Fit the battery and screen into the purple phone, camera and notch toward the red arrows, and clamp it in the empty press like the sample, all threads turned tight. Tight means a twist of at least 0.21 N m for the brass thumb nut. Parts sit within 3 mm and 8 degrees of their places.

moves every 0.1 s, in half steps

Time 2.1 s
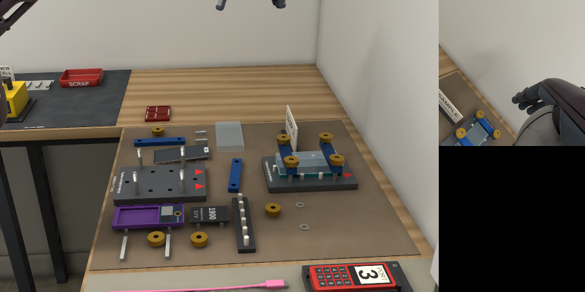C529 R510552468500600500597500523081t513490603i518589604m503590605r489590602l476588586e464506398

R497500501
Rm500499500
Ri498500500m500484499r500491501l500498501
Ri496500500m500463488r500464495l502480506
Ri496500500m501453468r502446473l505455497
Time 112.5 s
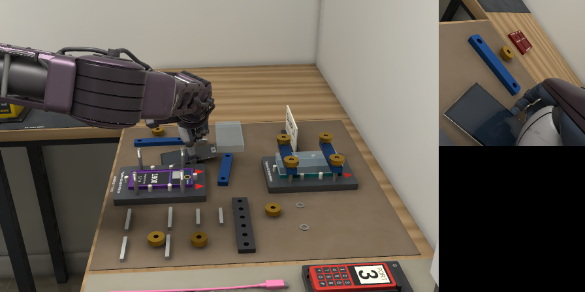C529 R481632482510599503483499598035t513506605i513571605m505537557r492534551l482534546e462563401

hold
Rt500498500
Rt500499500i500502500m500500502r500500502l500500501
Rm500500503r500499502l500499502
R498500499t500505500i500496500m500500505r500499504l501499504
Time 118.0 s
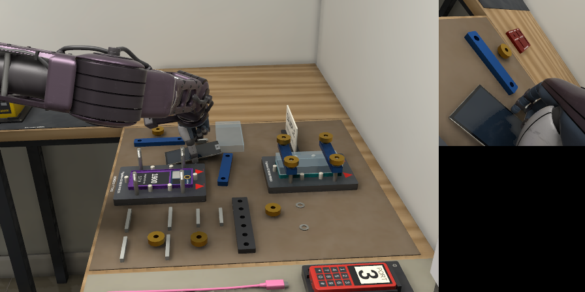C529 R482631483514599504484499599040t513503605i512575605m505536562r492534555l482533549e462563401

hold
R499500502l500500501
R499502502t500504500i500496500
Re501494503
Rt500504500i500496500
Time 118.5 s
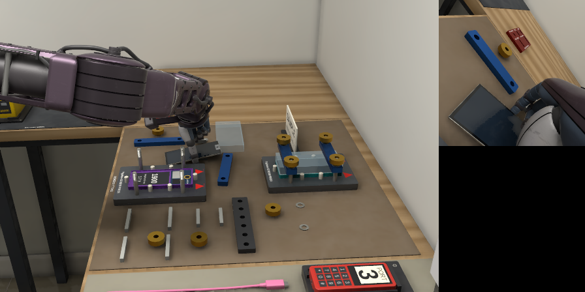C529 R482632483514599504484498599036t513506605i512572605m505536562r492533555l482533550e462563401

Rt500503500i500496500
Rt500499500i500499500
Rt500504500i500495500m500500499l500500499
Rt501507500i501493500m500500497r500500498l500500498
R497498501
R497496501t501508500i501493500m500500497r500500497l501500498
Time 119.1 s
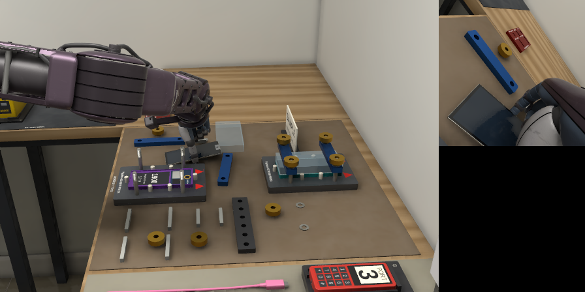C529 R482632483514599504484498599034t513507605i513570606m505536560r492533554l482533549e462562401

Rt500508500m500500497l501500498
R497494501r500500498
R497492501m500500497r500500498l500500498
R498490499
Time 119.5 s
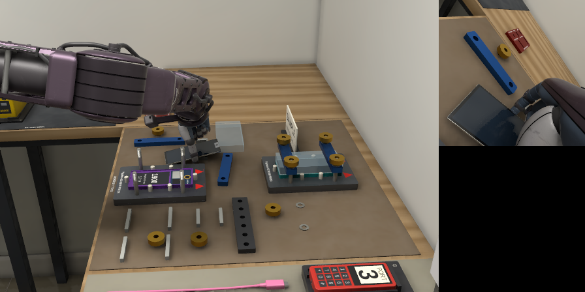C529 R482631483514599504484499599033t513507605i513570606m505537557r492533551l483533546e462562401

R498488499
R497488501i500492499m500501498r499501498l500501498
R499490502
hold
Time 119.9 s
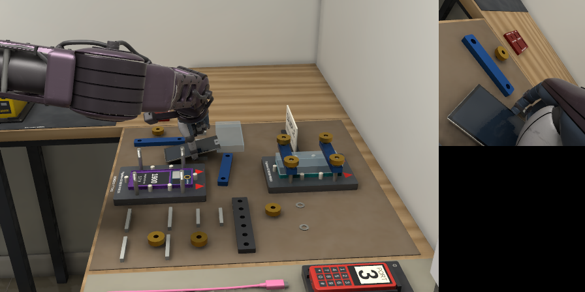C529 R482629483514599504484499599033t513507605i513570605m505537554r492534549l482534544e462561401

hold
Rt500507499i500495500r500501500
Rt500506499i500497500m500500501
R497500501t500503499i500499500m500499502r500501501l500500501
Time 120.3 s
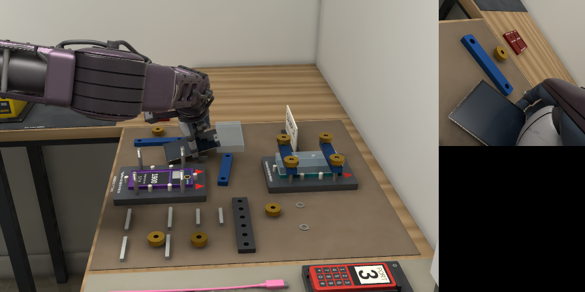C529 R482629483514599504484499599029t513510604i512566605m505538554r492535549l482534544e462561401

R501502503t500502500m500499503r500500502l500500502
R502504501i500499500m500499503r500500503l500499503
R502506501t500502500m500500503
R497506501t500502500i500499500m500500503r500500502l501499502
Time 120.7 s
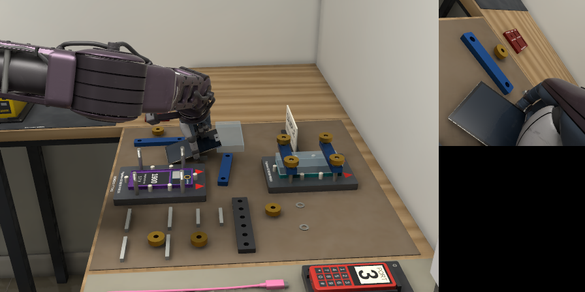C529 R483630483514599504484499599030t513509604i512567605m505536557r492535551l482534546e462561401

R497508501r500499502
R497506501m500500502l500500501
R497506501t500501500i500499500l500500501
Rr500500501
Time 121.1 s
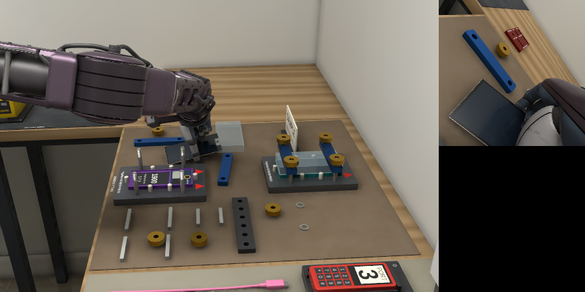C529 R483631483514599504484498599030t513509604i512567605m505536560r492534553l482533548e462562401

Rm500500501
Rt500501500i500500501
Rt500501500i500499500m500500499r500500499
Rt500498500i500502500m500500499
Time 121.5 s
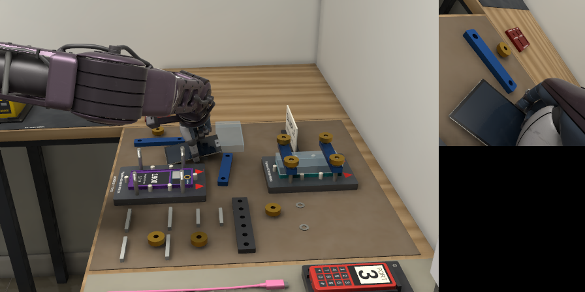C529 R483632483514599504484498599031t513509604i512568605m505536561r492534554l482533549e462563401

Rt500496500i500504500
Rt500493500i500508500m500500501r500500501
Rt500495500l500500501
Rt500498500m500500502r500500502
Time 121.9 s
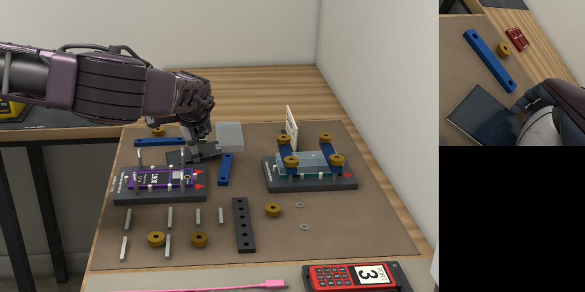C529 R483632483514599504484499599040t512503605i512575605m505536561r492534554l482533549e462562401

Ri500501500
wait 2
R496500500503498499500
R494498499504494500500
hold
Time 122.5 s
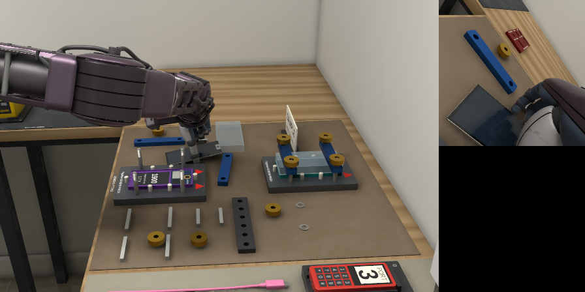C529 R483632483514599505482497598041t513503605i512576605m505536562r492534555l482533550e462563401

R496498498
hold
Rt500504500i500495500
hold
